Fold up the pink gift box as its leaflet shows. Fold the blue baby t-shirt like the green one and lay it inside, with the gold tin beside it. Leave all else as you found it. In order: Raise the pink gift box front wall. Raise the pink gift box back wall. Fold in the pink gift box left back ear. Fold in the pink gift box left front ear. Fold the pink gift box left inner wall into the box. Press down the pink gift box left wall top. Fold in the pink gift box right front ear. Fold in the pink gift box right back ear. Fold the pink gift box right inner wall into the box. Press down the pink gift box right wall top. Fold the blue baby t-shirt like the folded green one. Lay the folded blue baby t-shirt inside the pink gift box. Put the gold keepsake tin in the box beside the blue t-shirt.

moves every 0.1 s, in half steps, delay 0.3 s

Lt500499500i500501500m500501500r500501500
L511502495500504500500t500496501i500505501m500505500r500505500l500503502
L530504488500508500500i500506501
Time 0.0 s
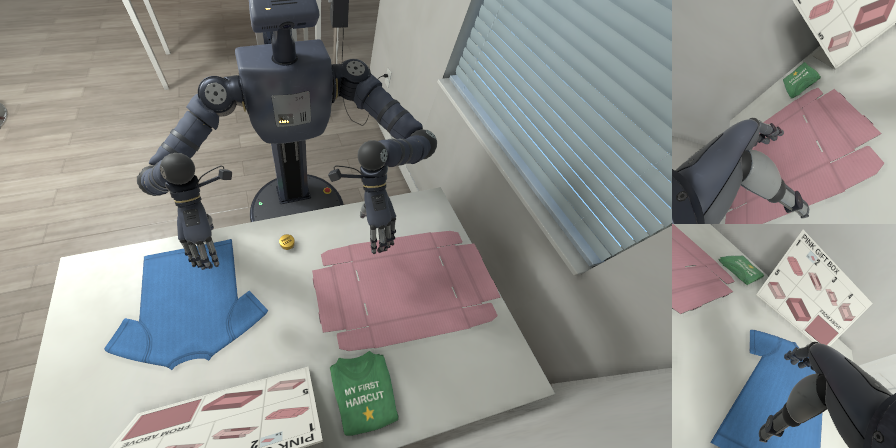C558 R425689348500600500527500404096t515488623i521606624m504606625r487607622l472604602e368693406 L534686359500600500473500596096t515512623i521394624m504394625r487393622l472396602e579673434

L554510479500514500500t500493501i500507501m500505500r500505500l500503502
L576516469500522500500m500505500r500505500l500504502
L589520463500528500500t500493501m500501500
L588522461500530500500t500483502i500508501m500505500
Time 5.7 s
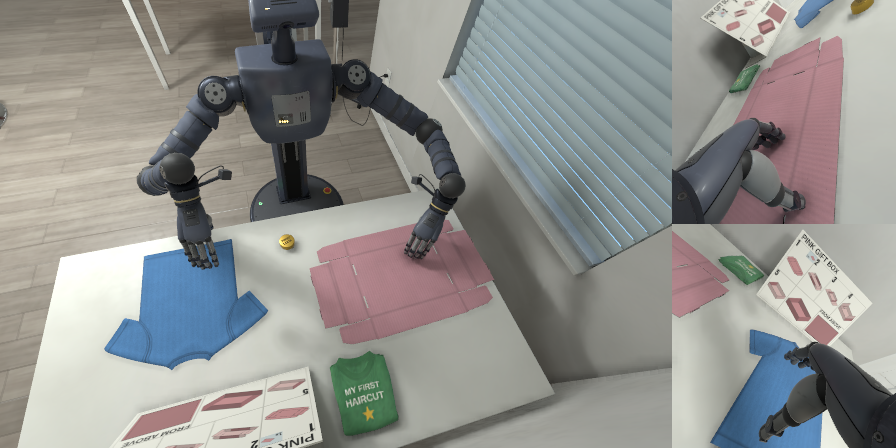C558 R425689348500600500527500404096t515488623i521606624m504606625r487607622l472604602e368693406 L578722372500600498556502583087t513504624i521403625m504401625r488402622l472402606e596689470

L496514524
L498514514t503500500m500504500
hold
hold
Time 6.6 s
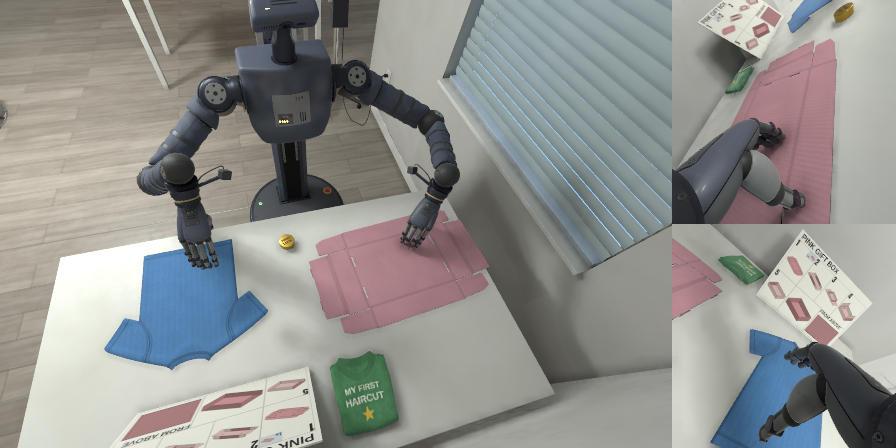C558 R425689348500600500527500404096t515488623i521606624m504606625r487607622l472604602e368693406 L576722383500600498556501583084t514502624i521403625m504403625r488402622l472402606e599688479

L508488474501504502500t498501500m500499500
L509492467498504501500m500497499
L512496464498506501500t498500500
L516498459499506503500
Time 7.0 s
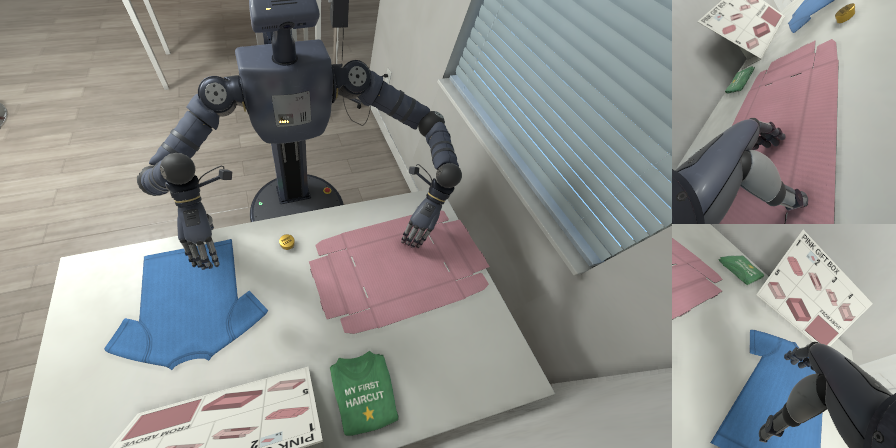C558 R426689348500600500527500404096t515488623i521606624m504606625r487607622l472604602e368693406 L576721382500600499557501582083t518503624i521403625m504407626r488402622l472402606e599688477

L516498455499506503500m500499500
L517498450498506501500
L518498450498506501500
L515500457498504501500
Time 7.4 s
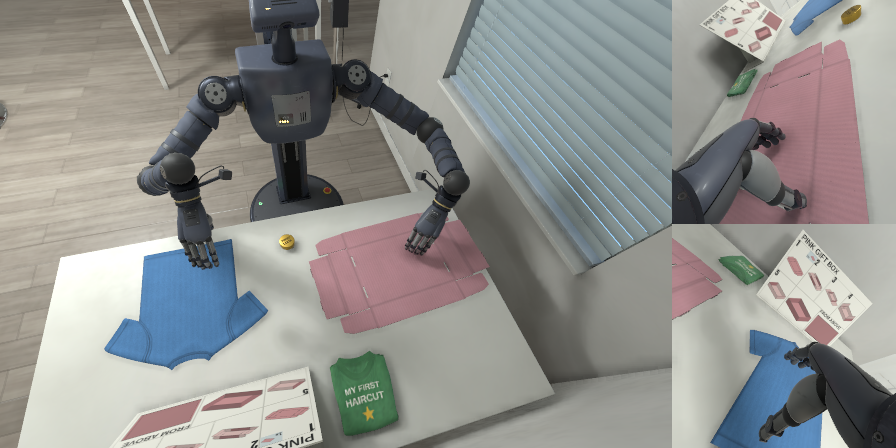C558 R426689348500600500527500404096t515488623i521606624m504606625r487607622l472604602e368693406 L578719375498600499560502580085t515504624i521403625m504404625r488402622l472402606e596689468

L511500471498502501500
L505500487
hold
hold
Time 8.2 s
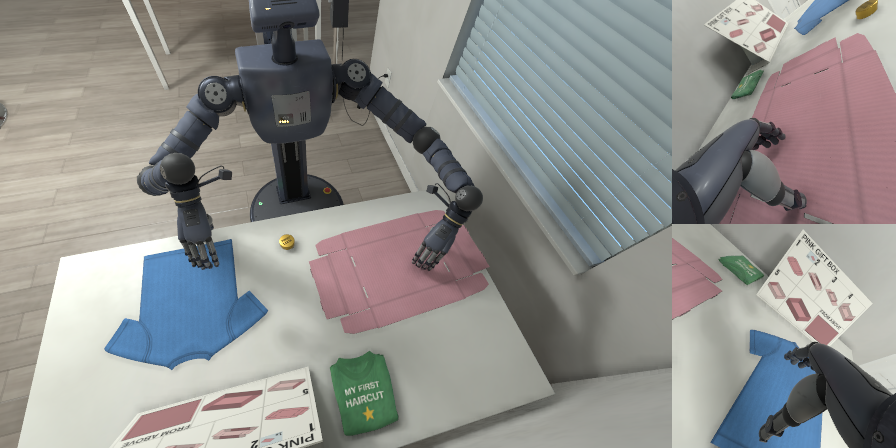C558 R425689348500600500527500404096t515488623i521606624m504606625r487607622l472604602e368693406 L583719361496600498564504577085t515503624i521403625m504403625r488402622l472402606e591687455

Lt514502497i500495499
Lt517500496i500496499
Lt517499495i500496499
Lt515499495i500496498
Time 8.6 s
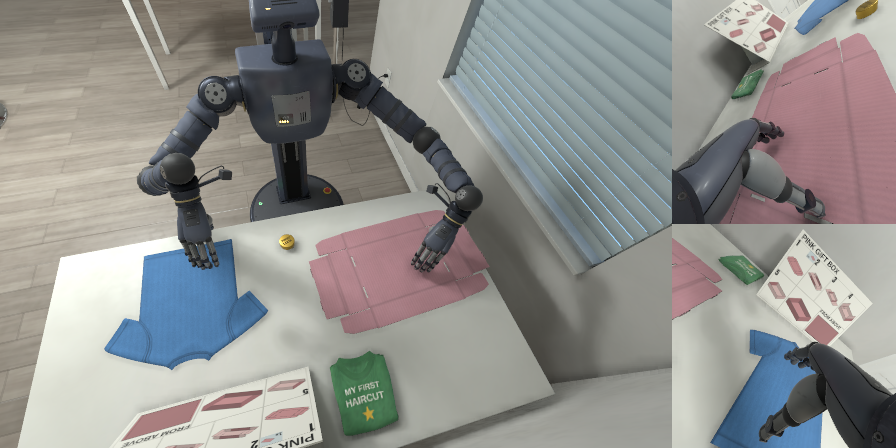C558 R425689348500600500527500404096t515488623i521606624m504606625r487607622l472604602e368693406 L583719361496600498564504577096t535518620i521397625m504390625r488392621l471393601e591687455

Lt514499495
Lt513499494
Lt514499494
Lt510499495
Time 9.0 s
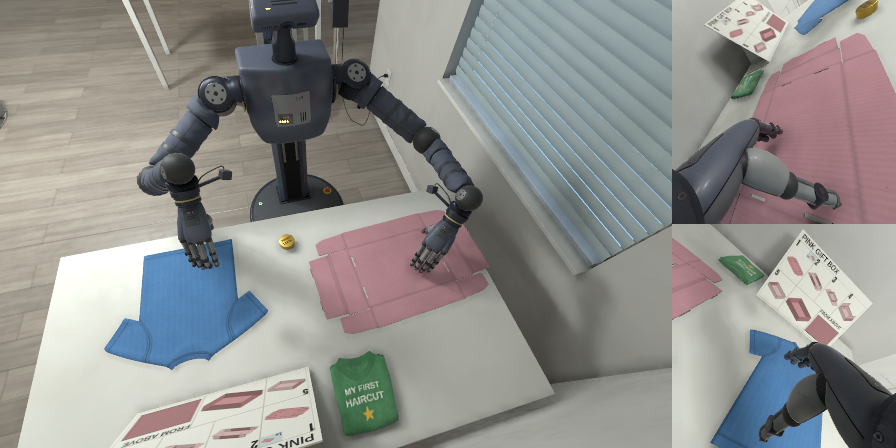C558 R425689348500600500527500404096t515488623i521606624m504606625r487607622l472604602e368693406 L583719361496600498564504577096t556517615i521391623m504389624r487388621l471393601e591687455

Lt492488507
Lt482478512
Lt482464513
Lt482465508
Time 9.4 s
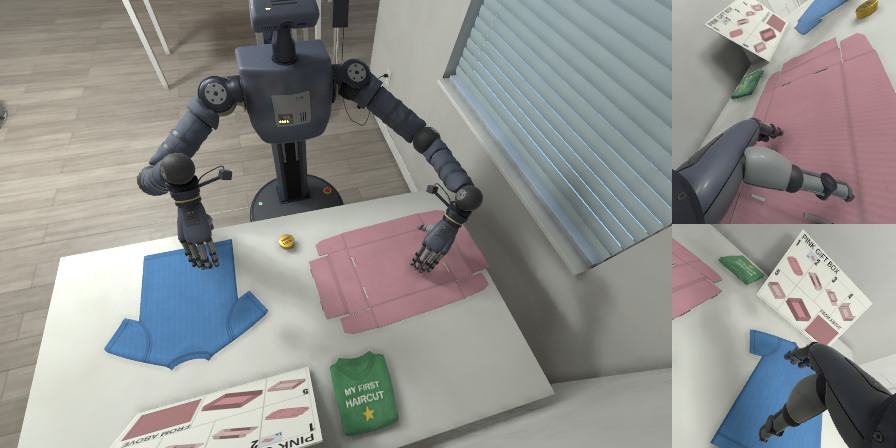C558 R425689348500600500527500404096t515488623i521606624m504606625r487607622l472604602e368693406 L583719361496600498564504577096t573516608i521394624m504389624r487388621l471393601e591687455

Lt481463501
Lt481460492
Lt484461485
Lt491466479
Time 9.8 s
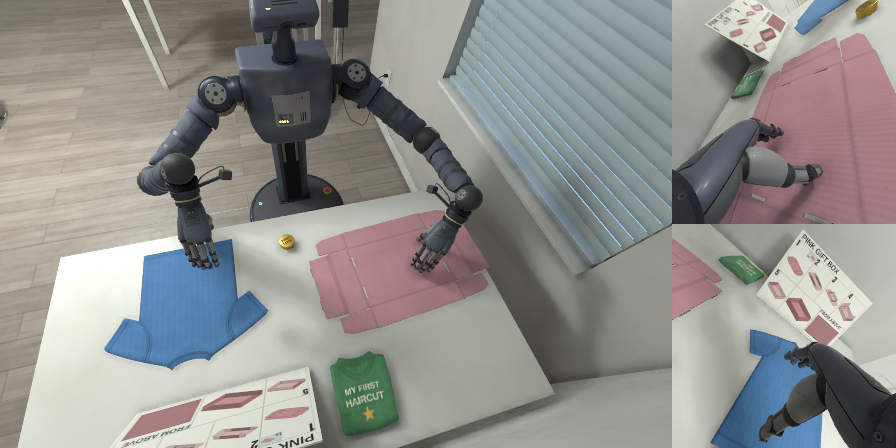C558 R426689348500600500527500404096t515488623i521606624m504606625r487607622l472604602e368693406 L583719361496600498564504577072t549478623i521394624m504389624r487388621l471393601e591687455

Lt497471473
Lt500480477
hold
Lt502497494
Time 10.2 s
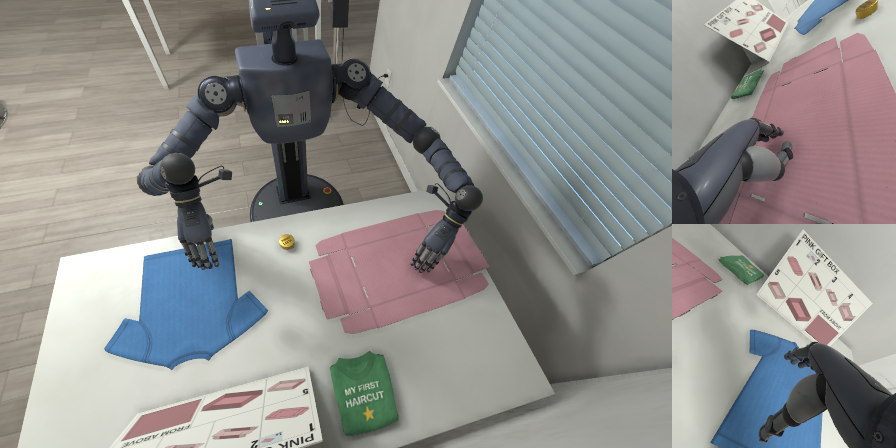C558 R425689348500600500527500404096t515488623i521606624m504606625r487607622l472604602e368693406 L583719361496600498564504577026t530432606i521394624m504389624r487388621l471393601e591687455

Lt503498497
Lt504499497
L500508500t504499497
L500516500t504499497l500498499
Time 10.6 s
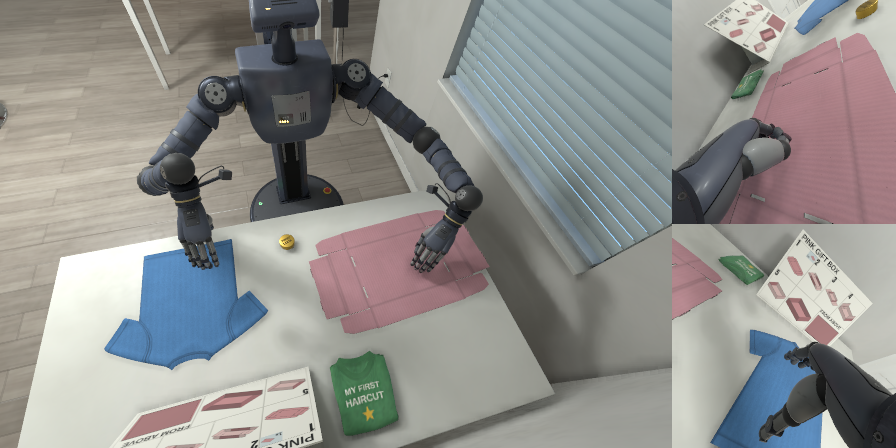C558 R425689348500600500527500404096t515488623i521606624m504606625r487607622l472604602e368693406 L583719361496600498564504577012t534418589i521394624m504389624r487388621l471394601e591687455

L500520500t504499497
L500518500t504499497
L500512500t504499497
L500510500t504500499
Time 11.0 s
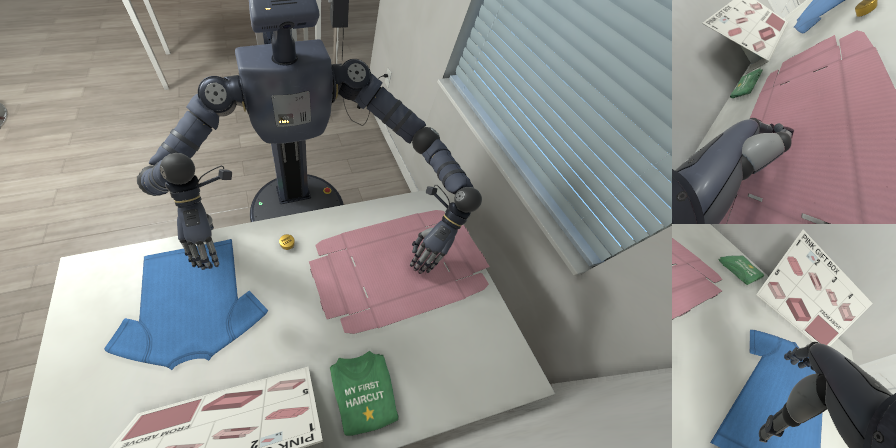C558 R425689348500600500527500404096t515488623i521606624m504606625r487607622l472604602e368693406 L583721361496600498564504577011t538417586i521394624m504389624r487388621l471395602e590688455

Lt504499499m500499502
Lt504499499m499499502
Lt503499498m499499502
Lt502499498m498499501
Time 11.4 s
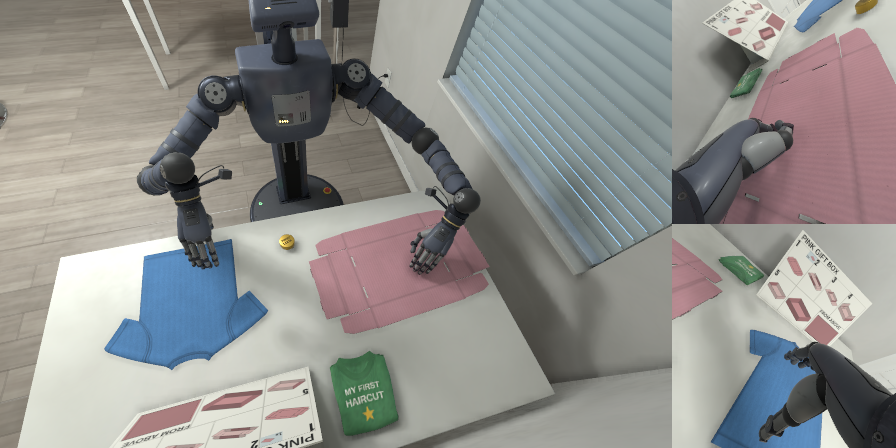C558 R425689349500600500527500404096t515488623i521606624m504606625r487607622l472604602e368693406 L583723361496600497563505577010t543416582i521394624m504389624r487388621l471394601e590689456

Lm498499500
Lm498500498
Lm499500498
L498508505m499500497
L498508514m500502499
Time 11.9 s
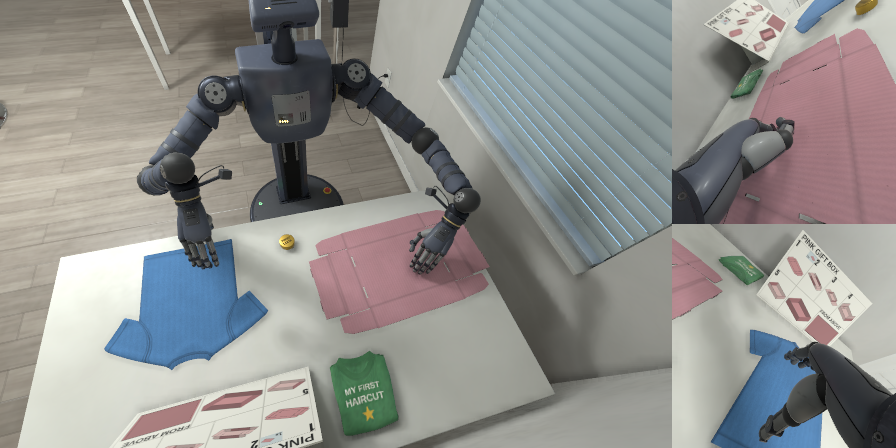C558 R425689349500600500527500404096t515488623i521606624m504606625r487607622l472604602e368693406 L583722361496600496563506577009t548414580i521394624m504388626r487388621l471394601e590689456

L494506525i501494498m501503501
L492506535i502493497m503506504
L492508539i503493497m504507505
L493508541i502496498m505507505
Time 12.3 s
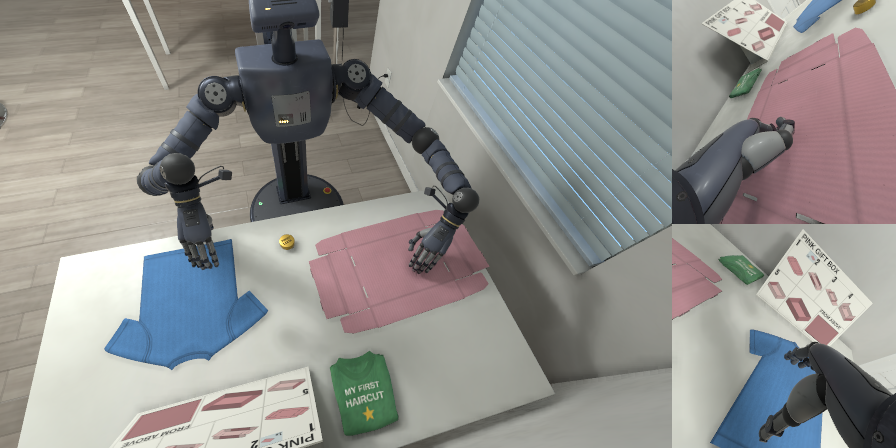C558 R425689348500600500527500404096t515488623i521606624m504606625r487607622l472604602e368693406 L582723363496600497563505577010t548414580i520393623m502386622r487388621l471394601e591690457

L493510541i499500500m506509505
L493510541t499501500m505513504
L491512542i499501500m503516503
L491512542m500513502
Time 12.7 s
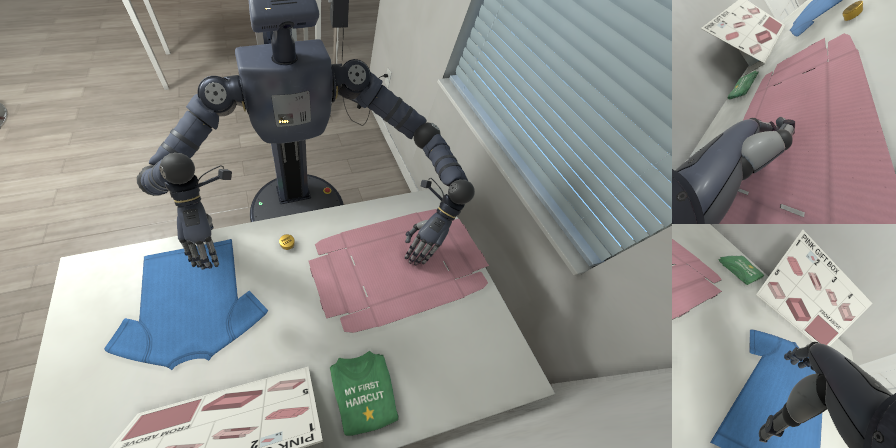C558 R425689348500600500527500404096t515488623i521606624m504606625r487607622l472604602e368693406 L581723369496600496563506577013t548415580i523388622m504385624r487388621l471394601e594691465

L491512542t500500501m497511502
L493512541m495509501
L493512541m495508500
L493510543m498507500
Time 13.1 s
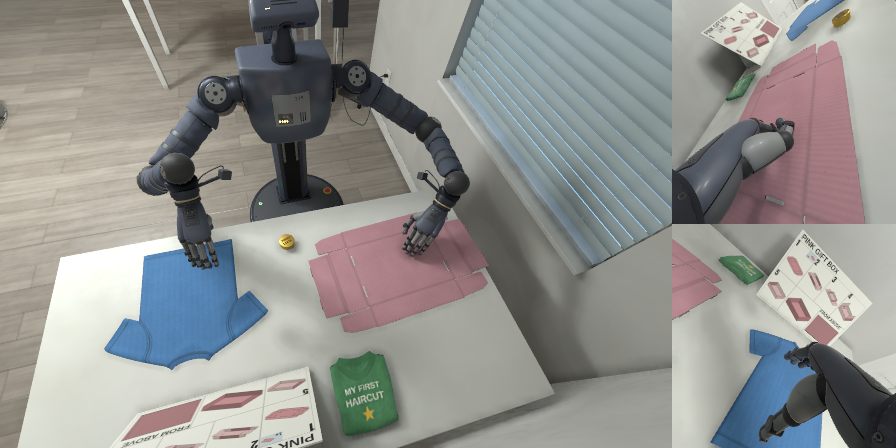C558 R425689348500600500527500404096t515488623i521606624m504606625r487607622l472604602e368693406 L579723378496600495563507577010t547415580i521393624m506388626r487388621l471394601e597691473

L493510543m503509501
L492510539i500494498m507510502
L493510532i500493497m509511503
L496510524i500493497m509511504
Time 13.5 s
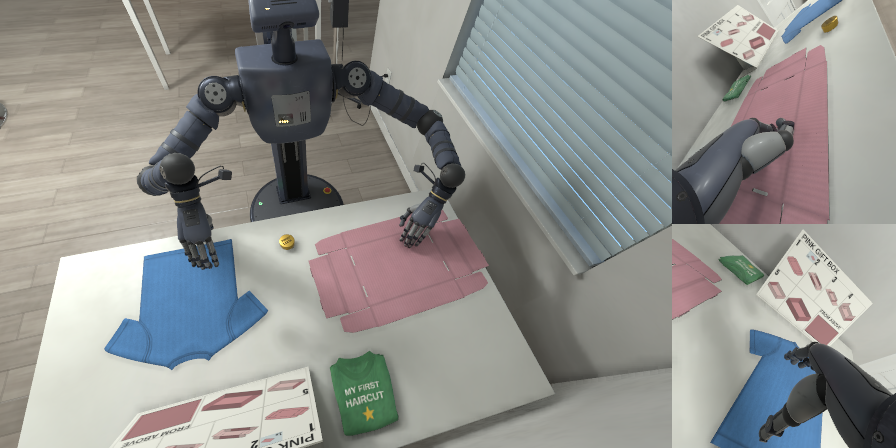C558 R425689348500600500527500404096t515488623i521606624m504606625r487607622l472604602e368693406 L578723386496600495563506577009t547415581i521394624m499388624r487388621l471394601e599690481

Lt501500499i500497499m508510504
L499512507i500499500m504508504
Li500501500m499506503
Lm495504502
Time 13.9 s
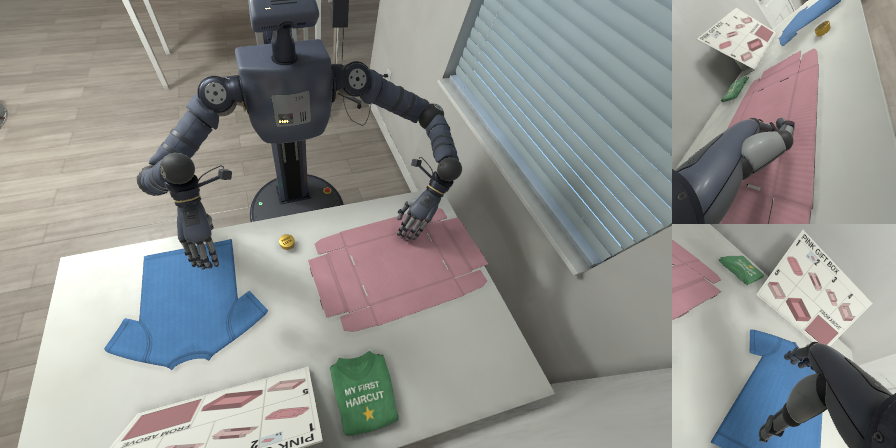C558 R425689348500600500527500404096t515488623i521606624m504606625r487607622l472604602e368693406 L577723391496600495563506577010t547415581i521389622m508390625r487388621l471394601e601688488

Lm491502500
Ri499500500m500493500r500499500 Lm491501498
Ri497500500m500467494r500480501l501492504 Lm490499497
Ri495500500m501444473r501448487l503463506 Lm493500497
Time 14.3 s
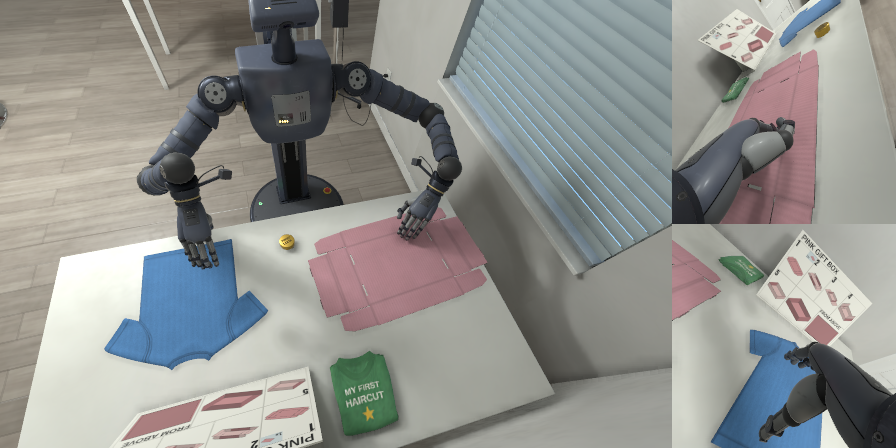C558 R425689349500600500527500404096t515488623i521606624m504606625r487607622l472604602e368693406 L576722391495600495563507577009t548415580i521392623m507390626r487388621l471394601e601688488

Ri495500500m502449457r502437457l507439486 Lm497501499
Rm501471460r502457447l506446461 Li501493497m502502502
Rm501491478r502485460l505472455 Lt499500500i501493497m507505505
Rr501498486l501496473 Li501493497m510507505
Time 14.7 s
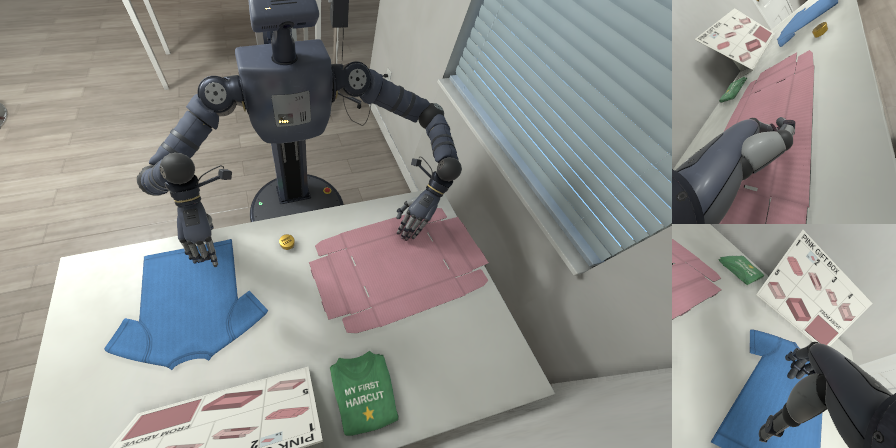C558 R425689348500600500527500404080t515488623i517605624m505560610r488569617l473580609e368693406 L576723392495600496564506577010t548415580i521393624m499387622r487388621l471394601e601688488

Rm500500494r500500498l500500491 Li500496498m510507504
Rm500500495r500500498 Lt499500499i499500500m509509504
R508500503t500507502i500487502r500501497l500500496 L497510504i500501501m505510504
R526500512497498499500t500512501i500483498e496490497 L497504504t500500501m501510503
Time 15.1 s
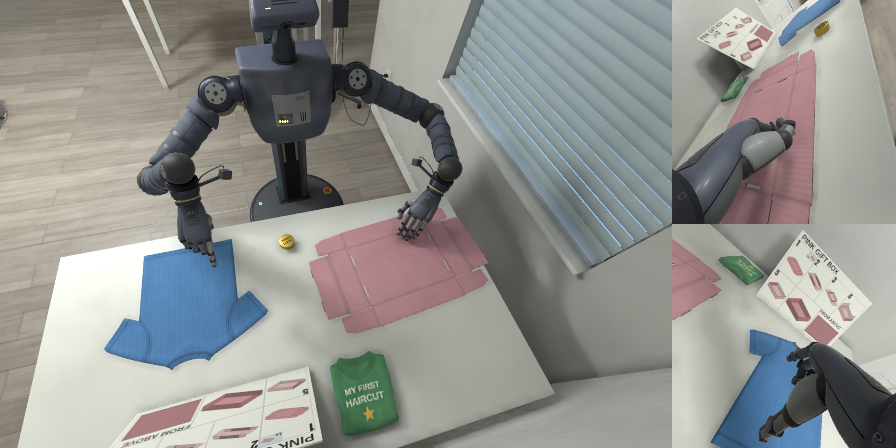C558 R425689348500600500527500404071t515488623i515605624m506543579r490540569l479538565e368693406 L577723391496600496563506577012t547415580i522389622m503387625r487388621l471394601e601688488

R549500524497496499500i500485496e500486491 L498498501t501500501i500501500m496508500
R572502537496494497500t500510499i500488487r500500499e511482482 L501486497m492503499
R590504546495494498500t500509495i501488485e529490473 L504480494m490498496
R595504548495494498500t500512488i501489488e534488469 L502484490m495495497
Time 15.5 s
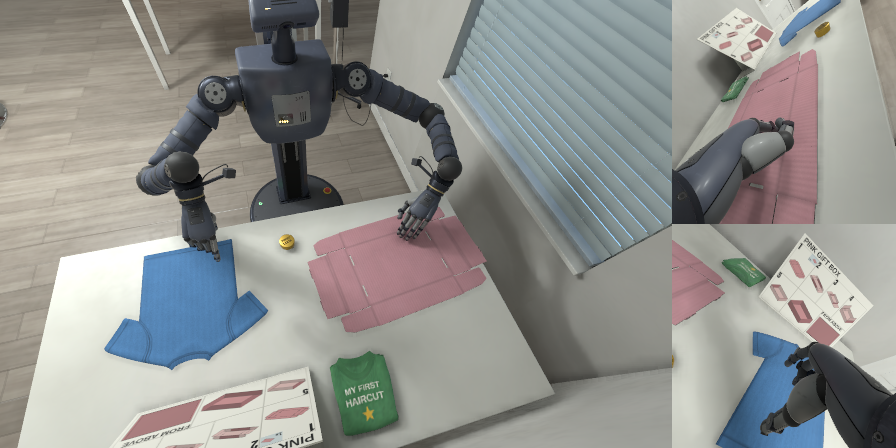C558 R429689350500600499528499404055t515497625i515590624m506543574r490540567l479539560e368692405 L576722391496600496563506577010t547415580i522390622m509390627r487388621l471394601e601687488

R596506546494492496500t501512483i501497494e549496468 L503492488i500501501m501496499
R594508545494492496500t500510487i500498499e554496468 L504496485m503498501
R593512543495492498500t499503499i500497499e555492468 L504496480i500499500m503499501
R592512541495492498500t499506503i501489497m500500498r500500498l500500498e565498470 L503498479i500499500
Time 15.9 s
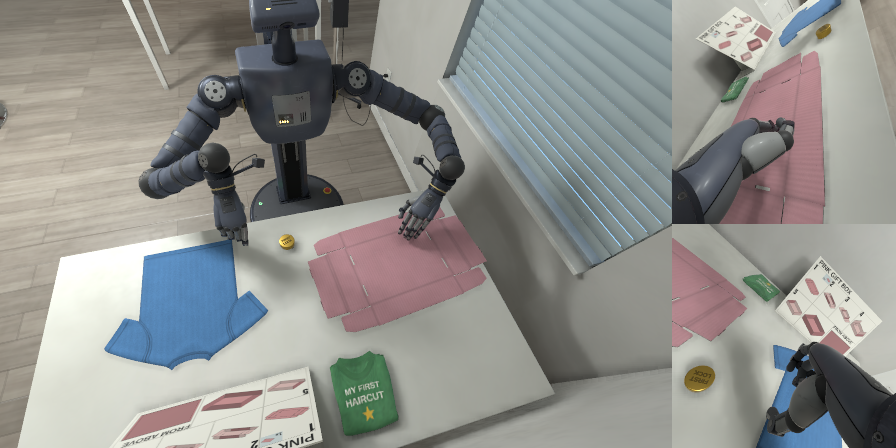C558 R448690359502600495532495405034t516510617i516576608m506543574r490540566l479539560e373689400 L577719390496600498564504577010t548415581i522390622m500390624r487388621l471394601e601687485

R591514539496492495500t500503498i500499500m501500500r499500500l501500500e575510476 L504500476
R590516537496492495500t501506496i501496499m500500499r500500499l500500499e577514482 L505500473499500498500
R589516536494494496500t500496497i499505502m500500501r500500501l500500501 L507498472
R589518534494494496500t501499499 L506498471
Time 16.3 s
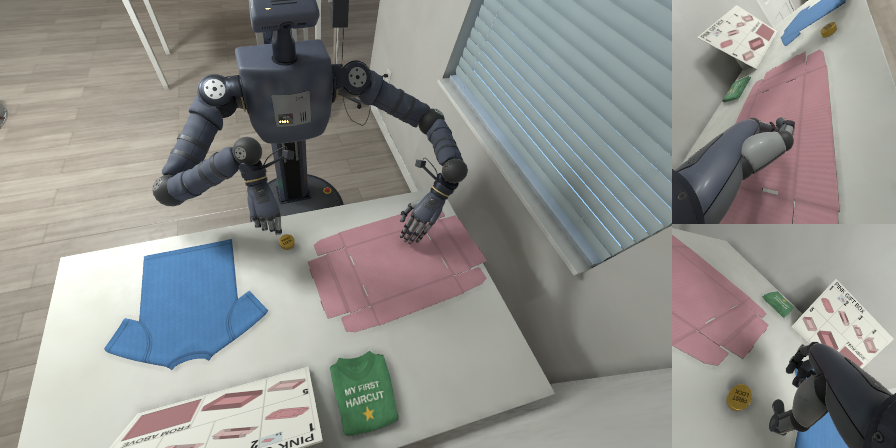C558 R468692368504600491537490408023t515518611i517569606m506543573r490540565l478539559e386689393 L578718386496600498564504577011t548415581i522390622m504389625r487388621l471394601e600688481

R588520532495492498500t500498499i499504501 L507500468
R588520532495492498500 L507500468
R587522530494492496500 L507500468
R586524528494492496500 L508498470
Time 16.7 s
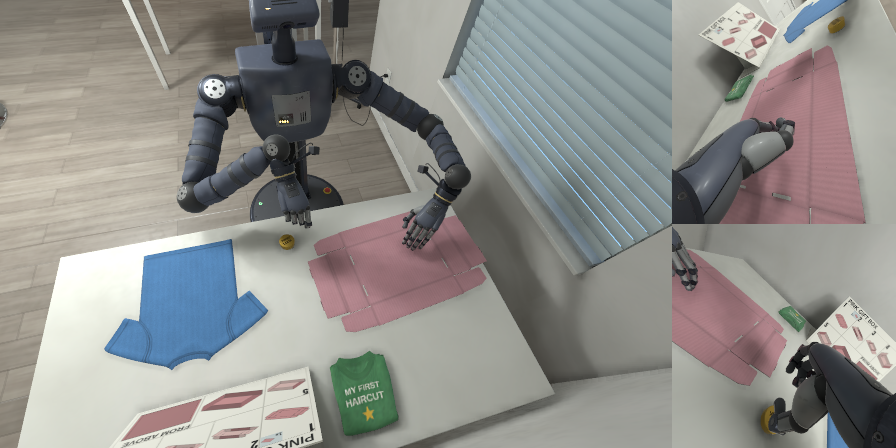C558 R488696375506599487542486410025t516519607i516573608m506543574r490540566l478539560e403692389 L579718379497600498564504577011t548415581i522390622m504389625r487388621l471394601e598689475

R584526529494492496500e560492501 L506498471
R583528527494492496500e553478495 L506498471
R582534524494490496500e550490503 L506502471
R580546520494488496500e546512514 L505502473
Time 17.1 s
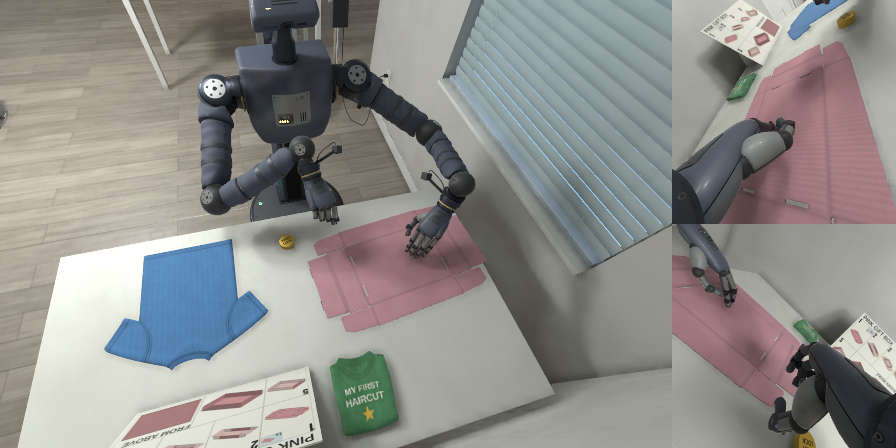C558 R504700380508598484546482413025t516519606i516574608m506543574r490540566l478539560e419694390 L581718373497600498564504577011t548415581i522390622m504389625r487388621l471394601e595690467

R569550516496490495500e539520517 L505504478501500497500
R552540511496492495500e526516514 L504504485t499500499
R531524505 L504502489500500500500
R512510503499498498500 Lt500500501
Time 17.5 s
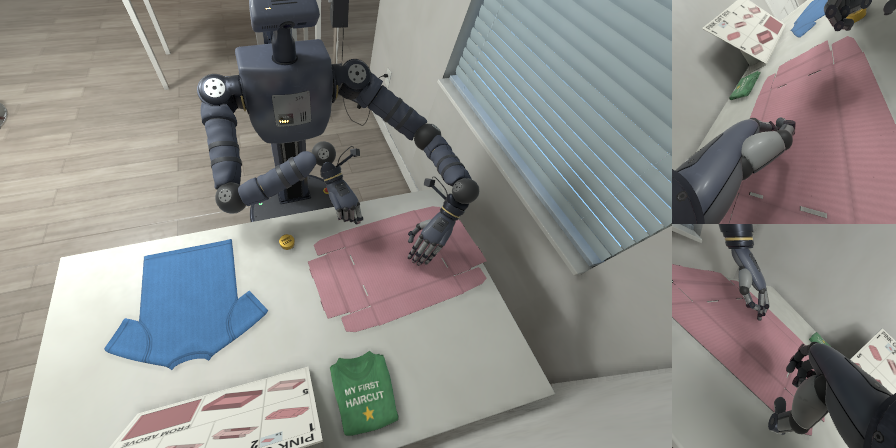C558 R524710385512597480552476418025t516519606i516574608m506543574r490540566l478539560e431692390 L582719367497600498564504577011t548415581i522390622m504389625r487388621l471395601e593689461

Lt501500501
hold
hold
hold
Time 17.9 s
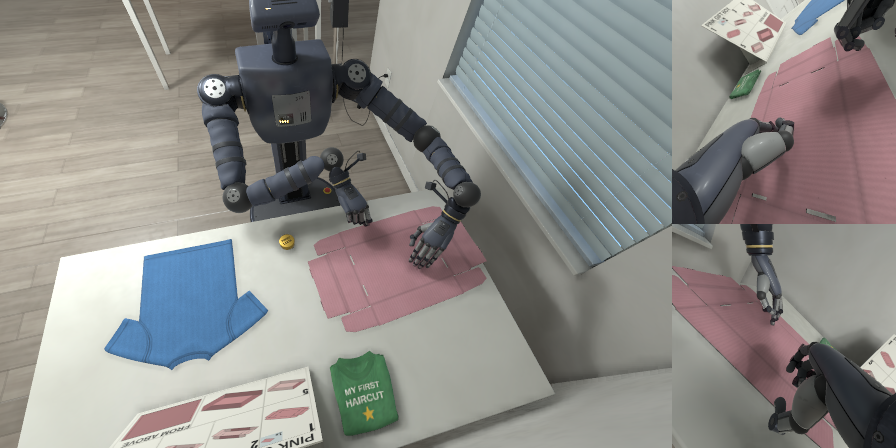C558 R530714386514597479554474420025t516519606i516574608m506543574r490540566l478539560e435695392 L583719365497600498564503577011t547415580i522390622m504389625r487388621l471395601e592689458

L500502500
L498510501
L498518501
L500522500
L500520500
L500518500
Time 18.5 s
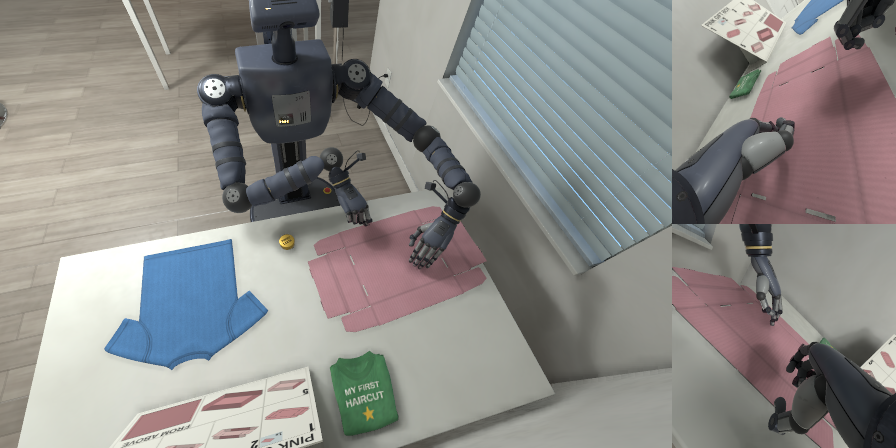C558 R530714386514597479554474420025t516519606i516574608m506543574r490540566l478539560e435695392 L583720365497600498564503577011t548415581i522390622m504389625r487388621l471395601e592689458

R499502498
L500514500m500499501
hold
hold
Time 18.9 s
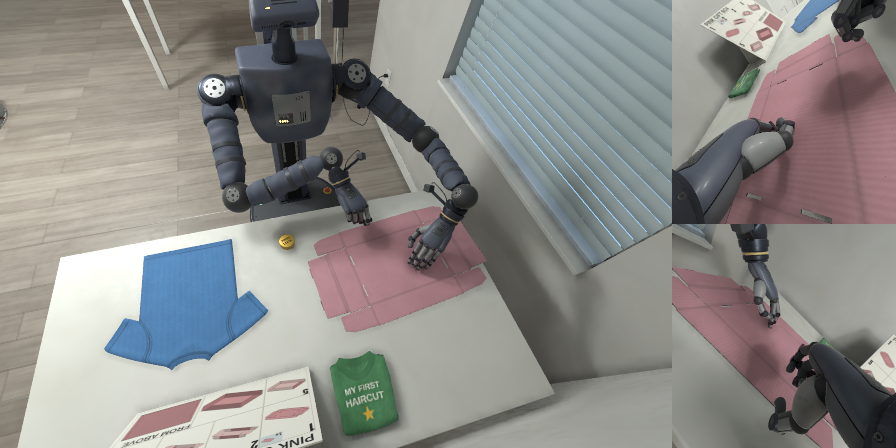C558 R530714387515597478554474420025t516519606i516574608m506543574r490540566l478539560e435695392 L583723365497600496564505577011t548415581i522390622m504389624r487388621l471395601e591690459

R502506495504502503500 Lm499500502
R502510490506504504500
R503518488511508506500 Lm499500501
R504526485515510508500 Lm499500500
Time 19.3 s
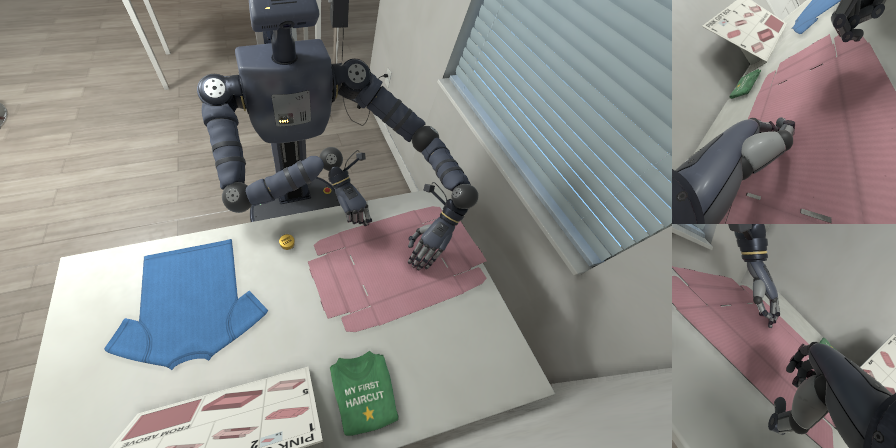C558 R530714387514597478554474420025t516519606i516574608m506543574r490540566l478539560e435695392 L583723365496600496563506577011t548415581i522390622m504388625r487388621l471395601e591691460

R504528485516512510500 Lm499500499
R505528487516512510500 Lm499499498
R504528494512508507500 Lt499500499m499499498
R501528497506504504500
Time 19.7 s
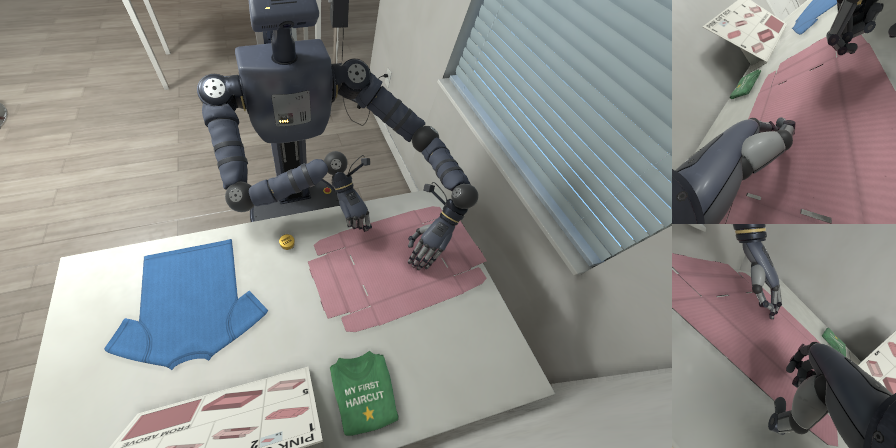C558 R530717385509598485551483416025t516519606i516574608m506543574r490540566l478539560e437696393 L583722365496600495564506577011t548415581i522390622m504389625r487388621l471395601e592691460

R499522498503502501500 Lm499499501
R501514497 Lt500500501m499502503
R501508497 Lt501500501m499506504
Lm500507505
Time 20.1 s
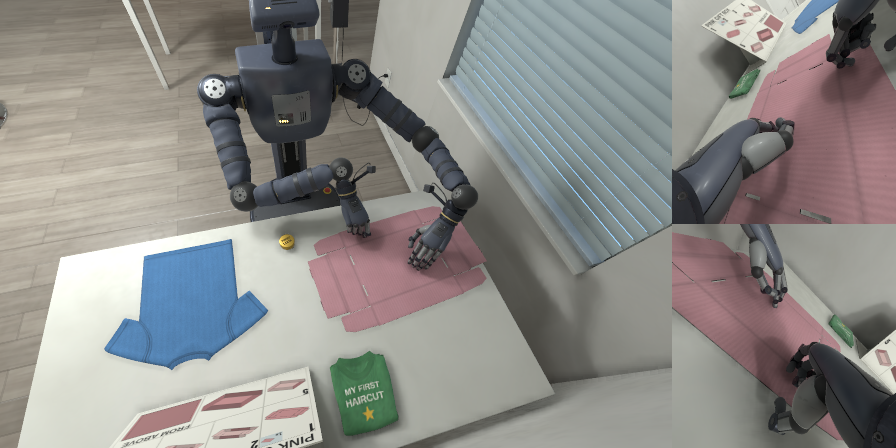C558 R531724384503600494546493412025t516519606i516574608m506543574r490540566l478539560e440697395 L583723365496600496564505577011t547415580i522390622m504388623r487388621l471395601e591691460

L500514500
Lm500505504
Lm500503501
L501516502m500501499
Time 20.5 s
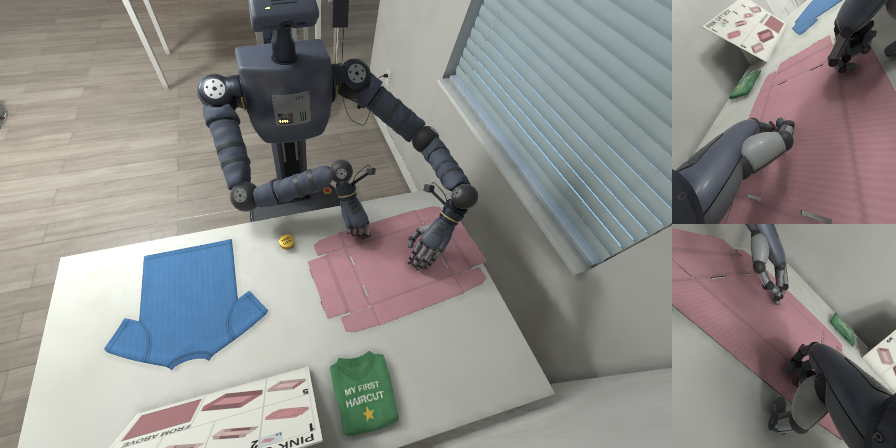C558 R531725383503600494546493411025t516519606i516574608m506543574r490540566l478539560e439698396 L582722365496600495564506577010t548415581i522390622m504390626r487388621l471395601e591691459

Lm500498497
R501502497 L500514500m501496496
Lm501497496
R501500497 Lm500497498
Lm500498501
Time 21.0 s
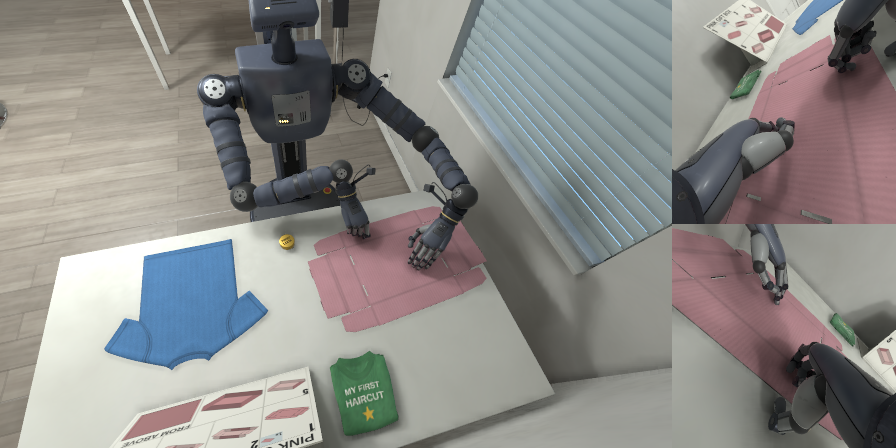C558 R531725383503600494546493411025t516519606i516574608m506543574r490540566l478539560e439698396 L582723365496600495564506577011t548415581i522390622m504389625r487388621l471395601e592691460

L498508501m500505505
L498510501i500501500m499507505
R502504499 Lm499507505
L500514500m499507505
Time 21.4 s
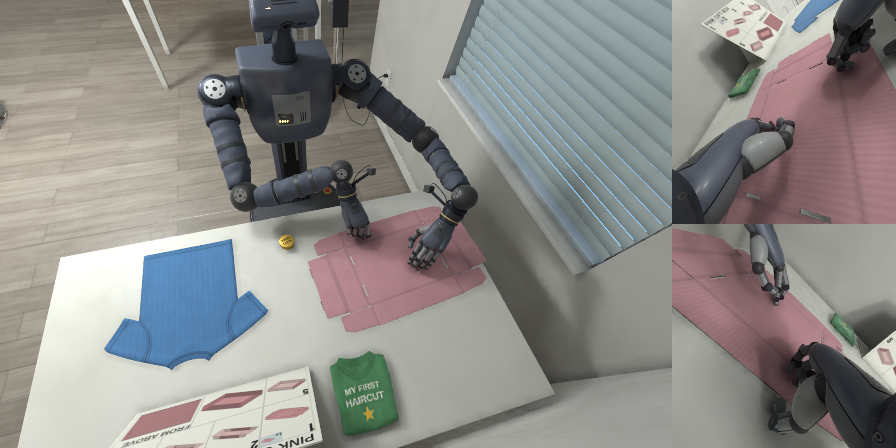C558 R531725383503600494546493411025t516519606i516574608m506543574r490540566l478539560e440698396 L583723365497600496563505577012t548415581i522390622m504387621r487388621l471395601e591691459

R501506497 Lm500507504
Li500501501
Lm501505500
L501516502i500499500m501501498
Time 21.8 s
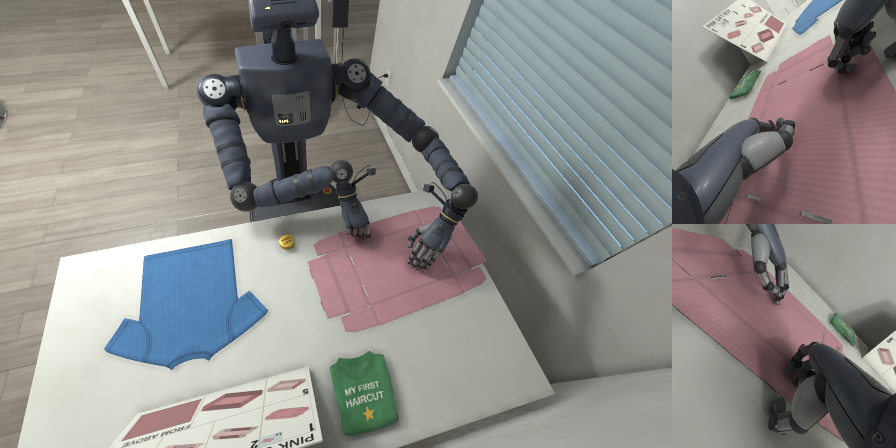C558 R531725383503600494546493411025t516519606i516574608m506543574r490540566l478539560e440698396 L582723365496600495564506577010t548415581i522391622m504389625r487388621l471395601e591691460

Lt499500499m501498497
R500502500 Lm501498497
R500502500 Lt499500499
Lm500501500
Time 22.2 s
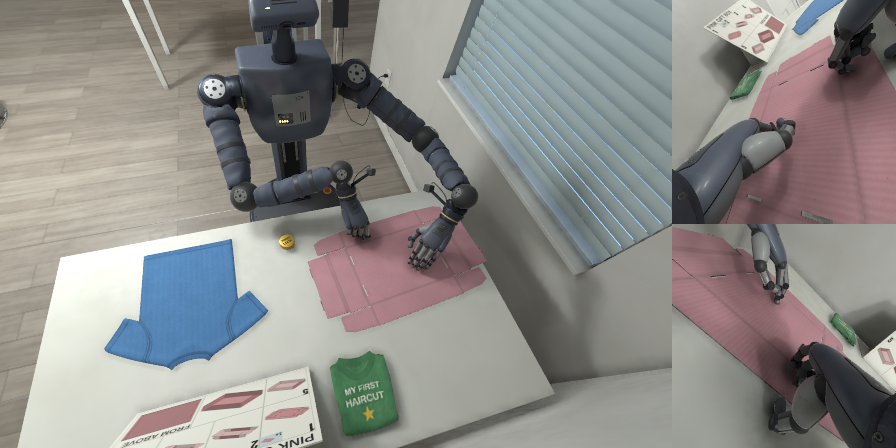C558 R531726383503600494546493411025t516519606i516574608m506543574r490540566l478539560e439698396 L582722365496600495564506577010t548415581i522391623m504389626r487388621l471395601e591691460

Lt501500501m500503504
Lm500507505
R501502497 L500512500m500507505
R501504497 L500514500m500507505
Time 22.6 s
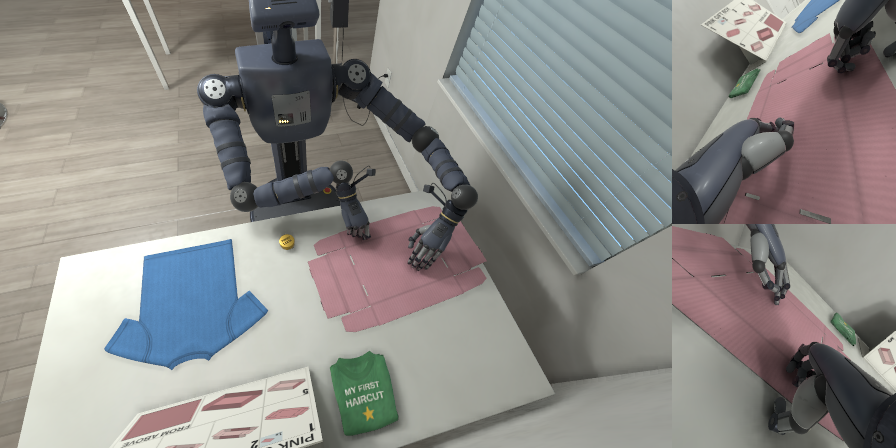C558 R531726383503600494546493411025t516519606i516574608m506543574r490540566l478539560e439698396 L583723365497600496563505577012t546415580i522390622m504387622r487388621l471395601e591691460

R501506497 L500514500m500507504
R502506499 L501514502
R501508497 Lm500506500
Lm500501498
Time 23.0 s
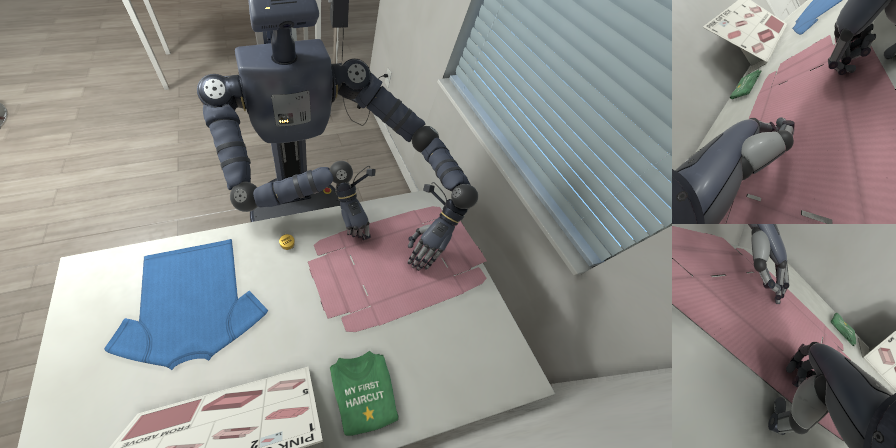C558 R531726383503600494546493411025t516519606i516574608m506543574r490540566l478539560e439698396 L582722365496600495563506577011t548415581i522390622m504389626r487388621l471395601e591691460

R501506497t501501500 L501514502m500497496
R502506495i500501500 Lm500497496
R501504493 Lm501499498
R501504493i500501501 Lm501501501
R503504492 L499508498m501504504
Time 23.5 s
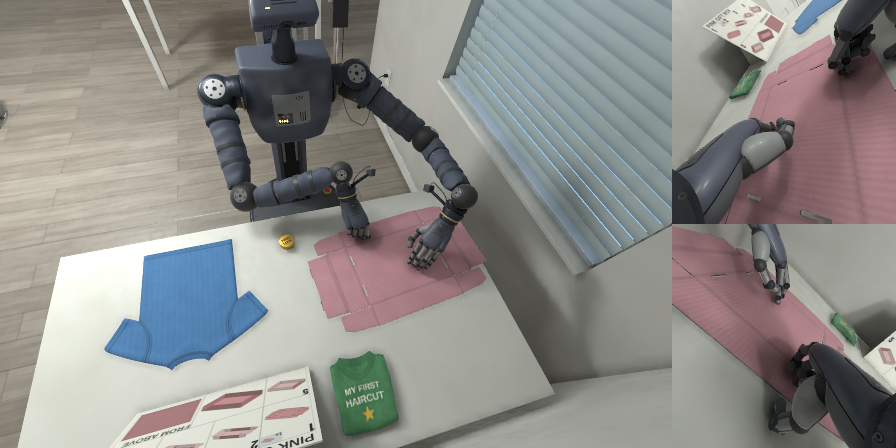C558 R531726383503600494546493411025t516519606i516574607m506543574r490540566l478539560e439698396 L582723365496600496564506577011t548415581i522390622m504388624r487388621l471395601e591691460

R503504492 Li500501500m501507505
R503504492t501499501 L500512500m501507505
R503504492i499502501 Lm501507505
R502504490t500499501 L501514502m501507504
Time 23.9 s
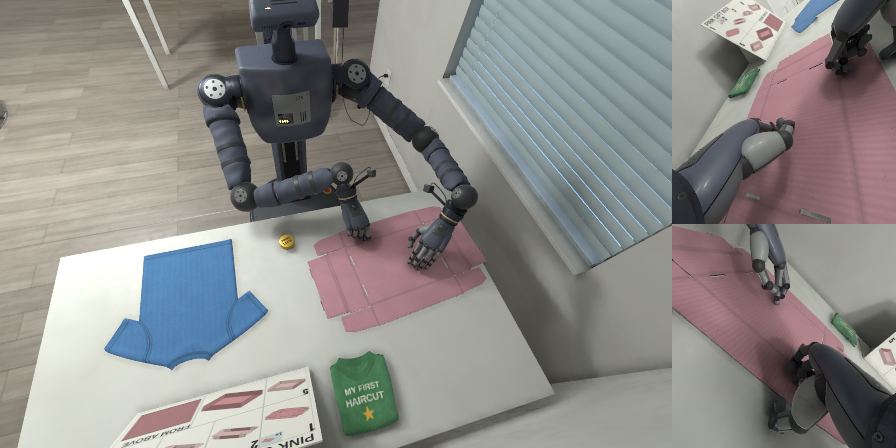C558 R531726382503600494546493412024t517520606i517574607m506543574r490540566l478539560e440698396 L583723365497600496563505577012t548415581i522389622m504387623r487388621l471395601e591691459

R502504490 L500514500i500500501
R502504490 Lm501507500
R503506488 Lt500500499i500499500m500502498
Rt499502499i500500499 Lm500498497
